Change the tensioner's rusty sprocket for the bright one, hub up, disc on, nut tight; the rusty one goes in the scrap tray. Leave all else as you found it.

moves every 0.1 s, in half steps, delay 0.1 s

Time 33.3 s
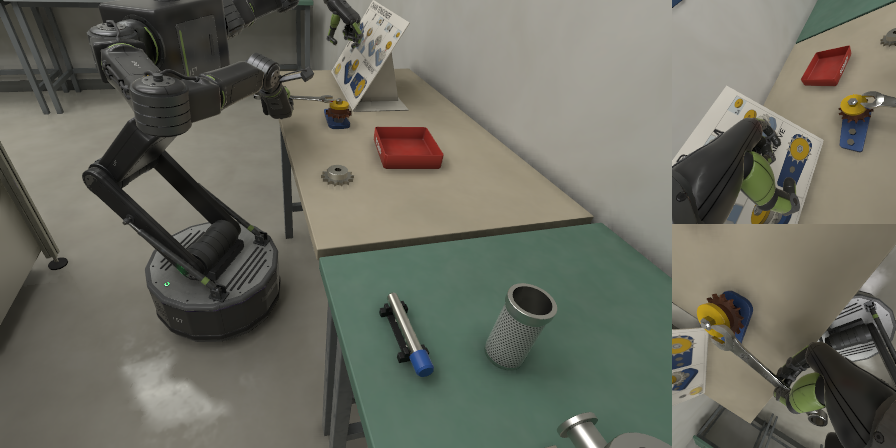C538 R468601527503513599513598486001t515538624i523555626m506554625r490543556l478542551e426567416 L508577576499600500413500549032t515486608i515420609m506456574r490459565l479461559e453553651

hold
R498498498500502500500
hold
hold
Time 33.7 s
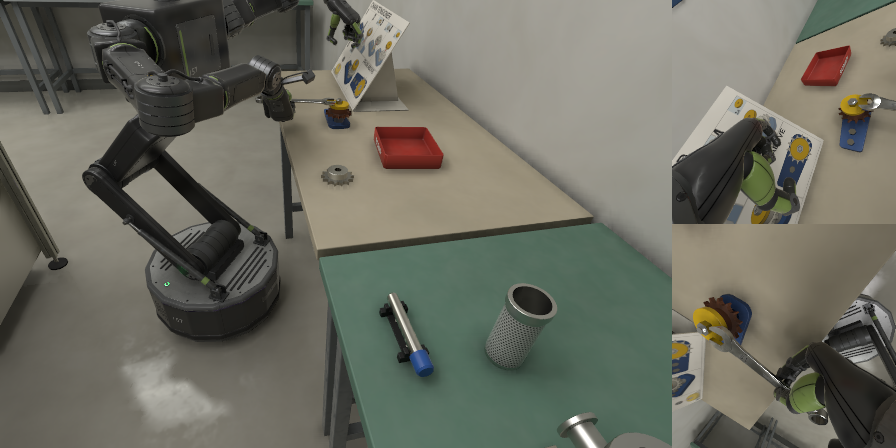C538 R468602527504514599512598486001t515538624i524555626m506554625r490543556l478542551e426567416 L508577576500600500413500549032t515486608i515420609m506456574r490459565l479461559e453553651

R502498500502500502500
R506498500502500504500
R504498500
R502498500
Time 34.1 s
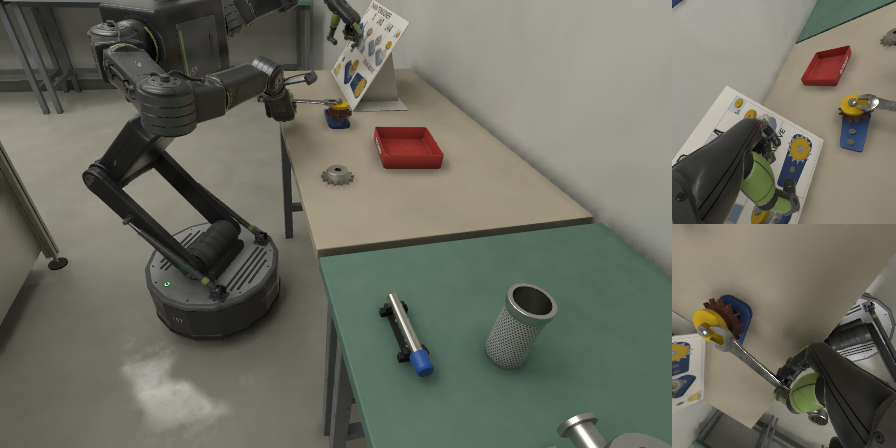C538 R469602527504513599510599486001t515538624i524555626m506554625r490543556l478542551e427567417 L508577576499600500413500549032t515486608i515420609m506456574r490459565l479461559e453553651

R500498498
R500496496
R500496498
R500498502
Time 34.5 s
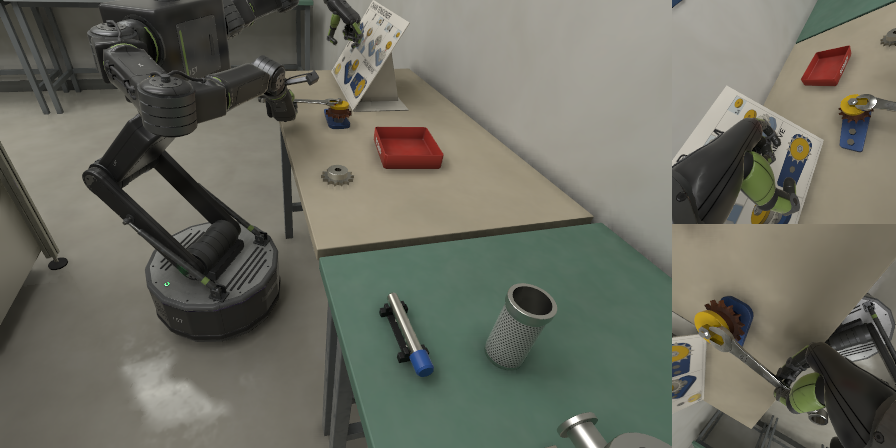C538 R470602527504513599510599486001t515538624i524555626m506554625r490543556l478542551e427567417 L508577576500600500413500549032t515486608i515420609m506456574r490459565l479461559e453553651

R500498502
R500498496e500494500
R500498496e500494500
R500496500
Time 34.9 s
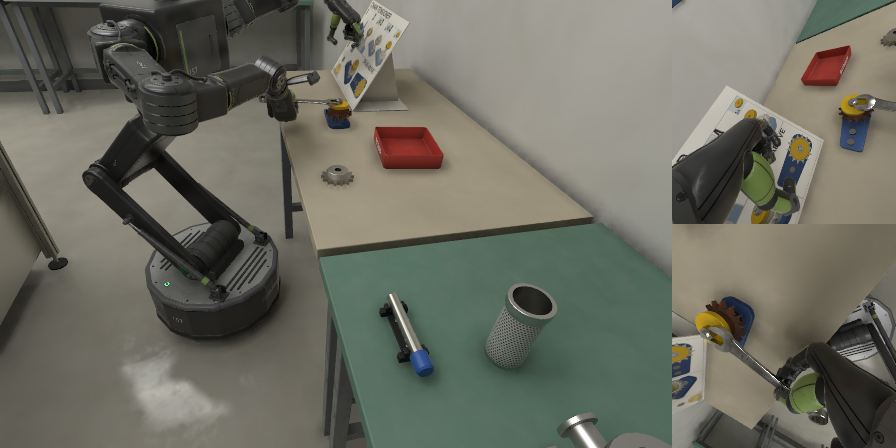C538 R471602527504513599510599486001t515538624i524555626m506554625r490543556l478542551e427567417 L508577576500600500413500549032t515486608i515420609m506456574r490459565l479461559e453553651

R500496502
hold
hold
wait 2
R502498500
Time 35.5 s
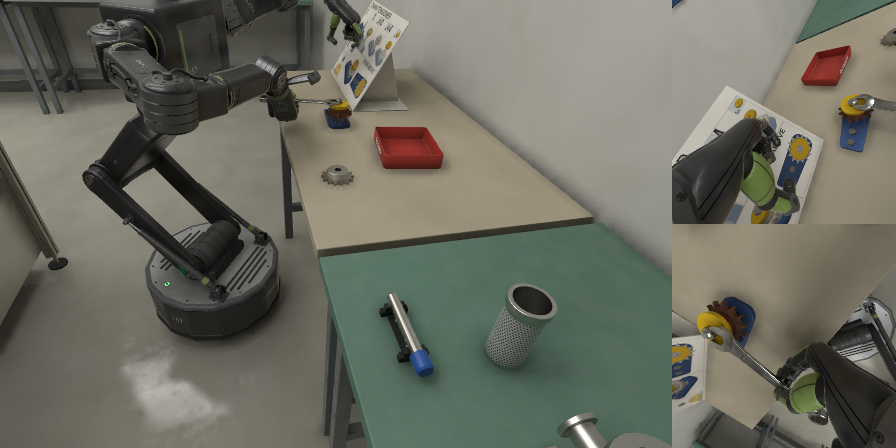C538 R471602527504513599510599486001t515538624i524555626m506554625r490543556l478542551e428567417 L508577576499600500413500549032t515486608i515420609m506456574r490459565l479461559e453553651

R508500502500502500500
R510500504
R510498502
R508496500
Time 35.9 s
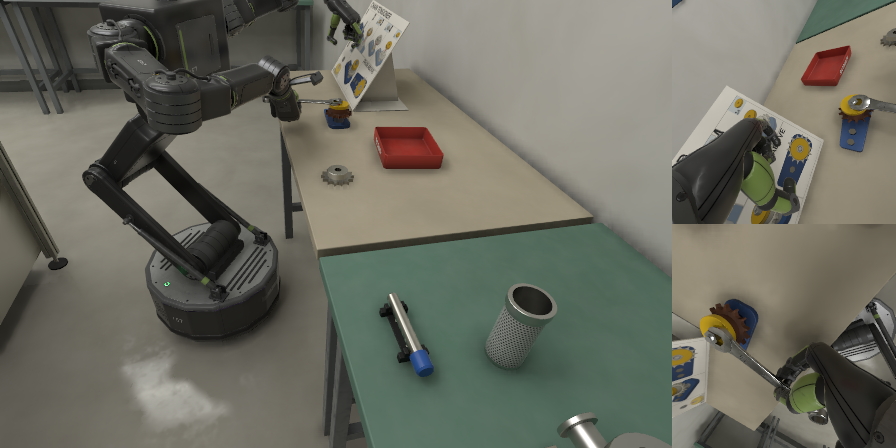C538 R473603528505513599510599486001t515538624i524555626m506554625r490543556l478542551e429567418 L508577576499600500413500549032t515486608i515420609m506456574r490459565l479461559e453553651

R506498500500498500500
R504498494500494500500
R502498488500490500500
hold
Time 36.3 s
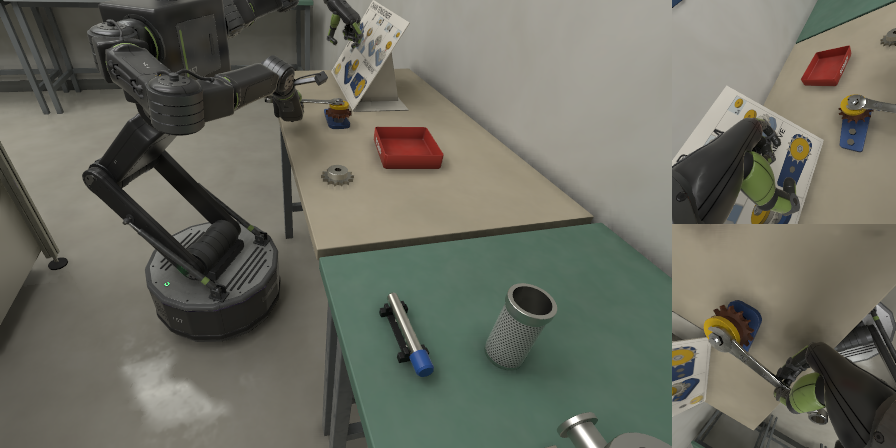C538 R475603527500513599510599487001t515538624i524555626m506554625r490543556l478542551e429568419 L508577576500600500413500549032t515486608i515420609m506456574r490459565l479461559e453553651

hold
hold
R502498482500486498500t502518493i497486494m499493496r500500501l501500501
R508498466500470498500t503524490i497484493m499490495
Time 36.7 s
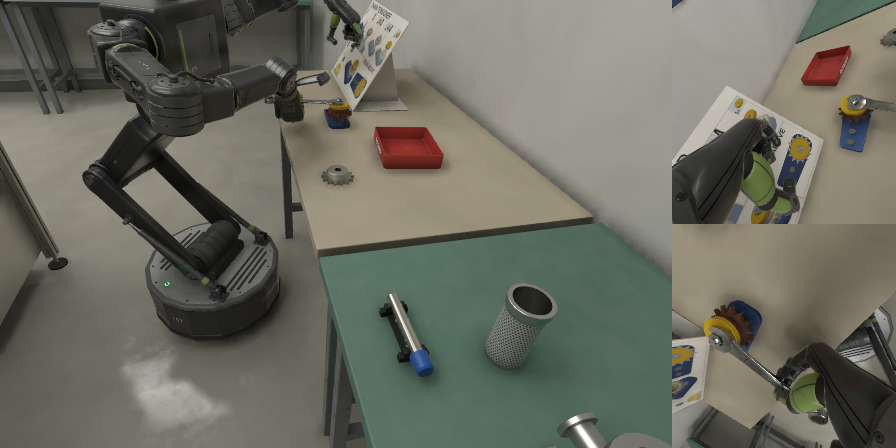C538 R475603526496514599511599487001t515538624i524555626m506554625r490543556l478542551e429569419 L508577576500600500413500549032t515486608i515420609m506456574r490459565l479461559e453553651

R510498460500464500500
R512498462502464500500t503524490i496484493m500490495r500500499
R516498464502466498500m500491495
R518498466500466498500
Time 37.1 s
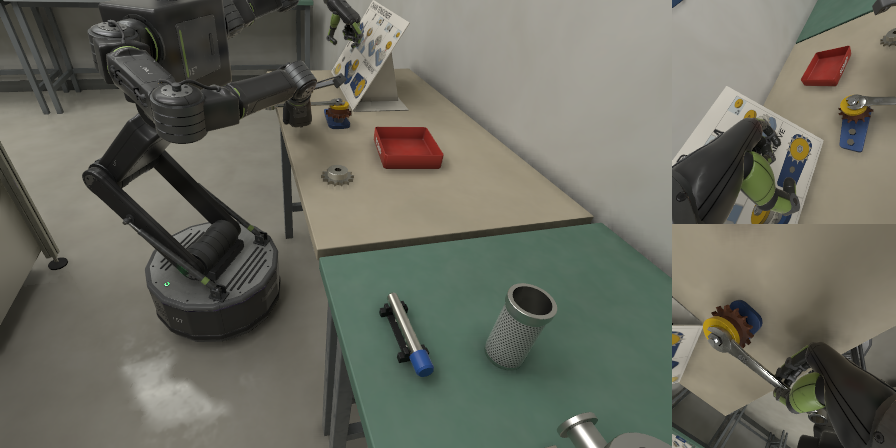C538 R476603518470513595514599491000t515538624i524554626m506553625r490543556l479542551e431572421 L508577576500600500413500549032t515486608i515420609m506456574r490459565l479461559e453553651

R520496468500464500500
R522496468500464500500
R524496470500466498500
R522496474500468498500
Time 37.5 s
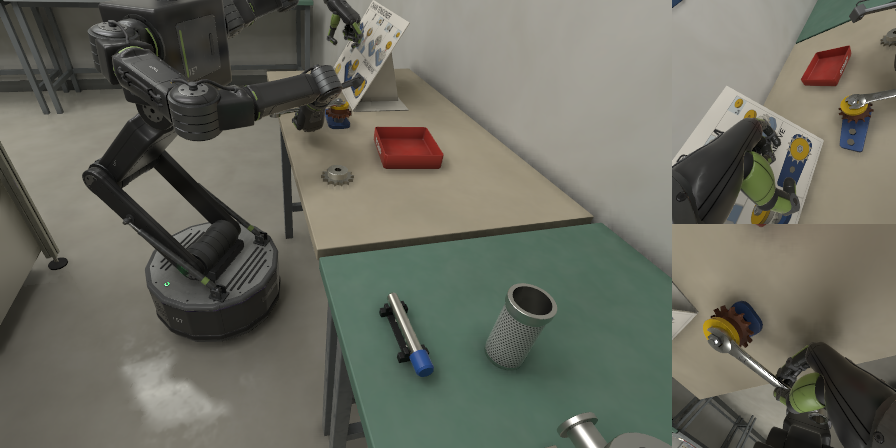C538 R480603511447513584516599494000t515538624i524554626m506553625r490543556l479542551e438573427 L508577576500600500413500549032t515486608i515420609m506456574r490459565l479461559e453553651

R512496484502480500500
hold
hold
hold
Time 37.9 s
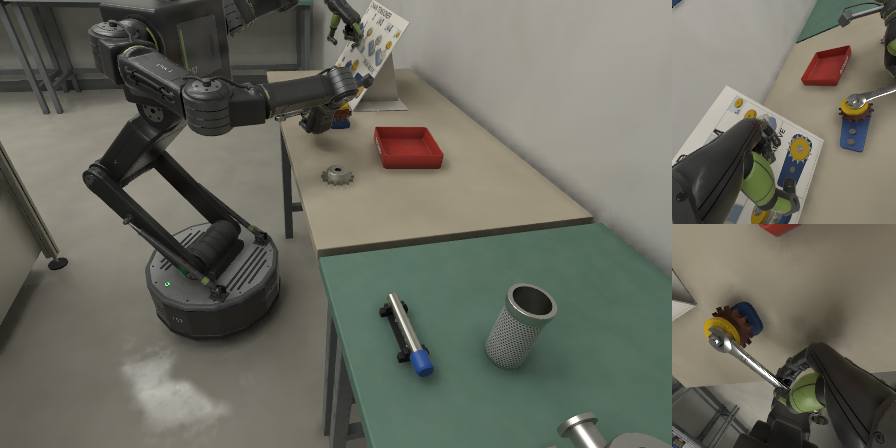C538 R482602509440512579516599497000t515538624i524554626m506553625r490543556l479542551e440572431 L508577576500600500413500549032t515486608i515420609m506456574r490459565l479461559e453553651

hold
Lt501502503i500497505m500500504
Lt503509511i502489513m499498521
Lt502517515i504480514m498478542
Lt499521511i505479508m500445544
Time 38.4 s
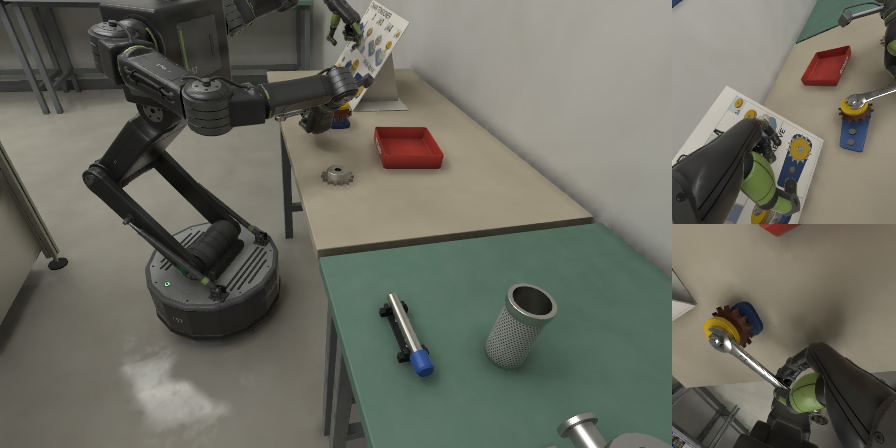C538 R482602509440513579516599496000t515538624i524554626m506553625r490543556l479542551e440572431 L508577576500600500413500549042t517491616i516412619m506457589r490459565l479461559e453553651

Lt498516504i505490503m501447528
Lt499509500i505499501m502461508
Lt499504499i503499500m501483500
hold
